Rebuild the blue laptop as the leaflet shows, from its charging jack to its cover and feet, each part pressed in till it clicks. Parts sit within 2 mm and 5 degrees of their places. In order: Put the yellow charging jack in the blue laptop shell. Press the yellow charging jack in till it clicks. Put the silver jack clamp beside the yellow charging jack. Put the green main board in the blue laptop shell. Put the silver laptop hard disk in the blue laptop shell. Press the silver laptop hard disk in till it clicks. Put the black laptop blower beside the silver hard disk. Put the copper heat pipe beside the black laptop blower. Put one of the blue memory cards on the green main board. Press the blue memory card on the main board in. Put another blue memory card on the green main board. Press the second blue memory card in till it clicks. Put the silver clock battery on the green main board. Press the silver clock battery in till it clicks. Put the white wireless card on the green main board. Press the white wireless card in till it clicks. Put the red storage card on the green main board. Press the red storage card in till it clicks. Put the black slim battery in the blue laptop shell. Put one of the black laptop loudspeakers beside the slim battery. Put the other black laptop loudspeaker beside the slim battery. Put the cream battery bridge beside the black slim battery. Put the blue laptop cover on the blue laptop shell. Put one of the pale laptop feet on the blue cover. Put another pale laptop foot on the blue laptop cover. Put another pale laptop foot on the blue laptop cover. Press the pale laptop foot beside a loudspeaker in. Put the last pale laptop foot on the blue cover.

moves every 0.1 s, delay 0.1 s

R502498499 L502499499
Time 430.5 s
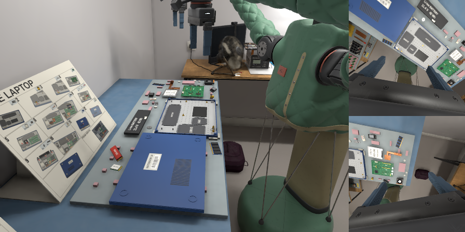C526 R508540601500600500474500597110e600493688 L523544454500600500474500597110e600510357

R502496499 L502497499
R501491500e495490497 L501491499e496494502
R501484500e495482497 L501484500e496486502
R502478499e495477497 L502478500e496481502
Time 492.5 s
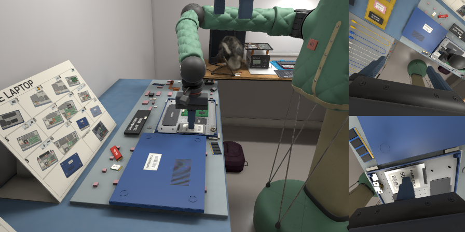C526 R517612449500600500401500513000e527524571 L527511369500600500483500599110e639498329

R501501500
R501499500
hold
R501498501
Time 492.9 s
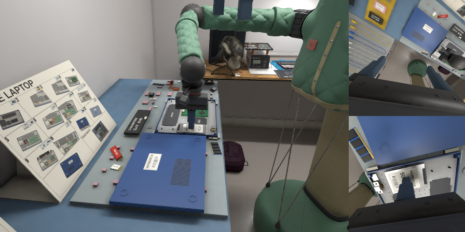C526 R517612449500600500401500513000e527524571 L527511369500600500483500599110e639499329

hold
hold
hold
hold
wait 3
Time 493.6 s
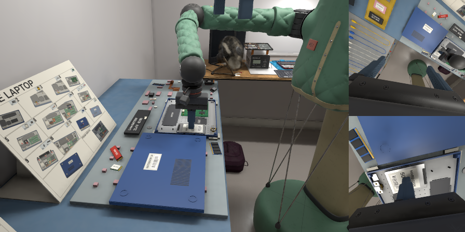C526 R517612449500600500401500513000e527524571 L527511369500600500483500599110e639498329

R501487502500500500540
R502476505500500500540
R504473513500500500540
R507477524500500500540e502491518
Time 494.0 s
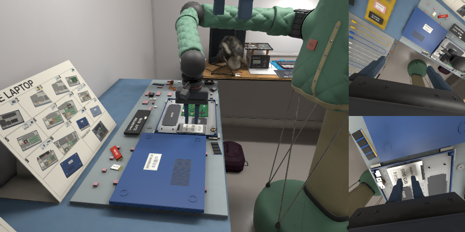C526 R517606450500600500401500513034e527521573 L527511369500600500483500599110e639498329

R511486538500500500524e503494530
R514494548e505497542
R515498553e507499546
R515499554e509501546
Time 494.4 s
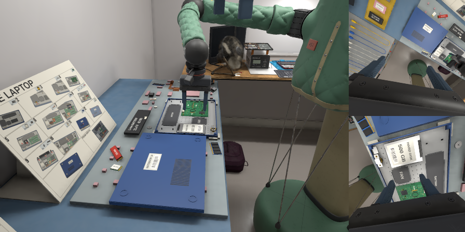C526 R521601468499600500401499513066e529516589 L527511369500600500483500599110e639498329

R515498554e511502547
R516498554e513503547
R516499554e515504546
R516499555e518503547
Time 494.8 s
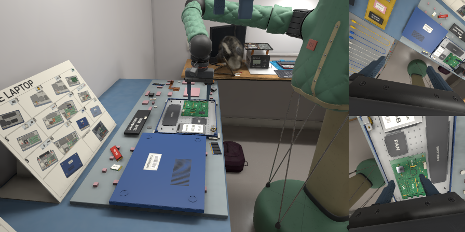C526 R527601491499600500401499513066e534515611 L527511369500600500483500599110e639499328

R515499555e521503548
R515499554500500499500e523505546
R516498555e527504549
R515498554e529504546
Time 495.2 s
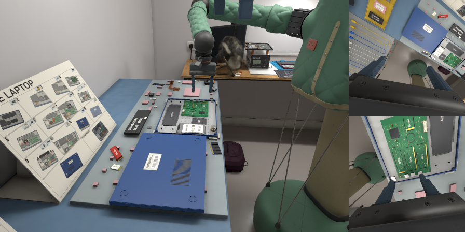C526 R533601515500600500401500513066e544516635 L527511369500600500483500599110e639499328

R515499553e531506544
R515499554e535507545
R516499555e539508546
R516498555e543509546
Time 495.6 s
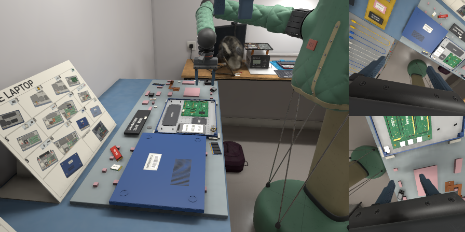C526 R539601539500600500401500513066e560517658 L527511369500600500483500599110e639499328

R515498554e545510543
R515499555e548512540
R515499555e552513539
R515499552e551515533
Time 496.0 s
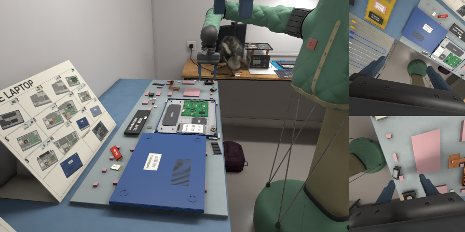C526 R546600563500600499401500513066e581522679 L527511369500600500483500599110e639499328

R514499549e550515529
R513501545e546514523
R510508534e533512515
R506513521
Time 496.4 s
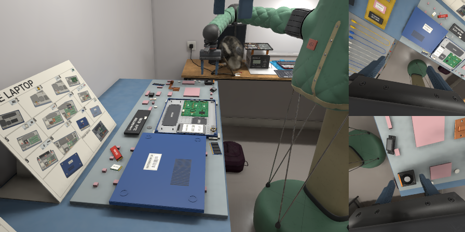C526 R551601584500600499401500513066e606528694 L527511370500600500483500599110e639499329

R503513510
R502511503
R501506500
R501502500
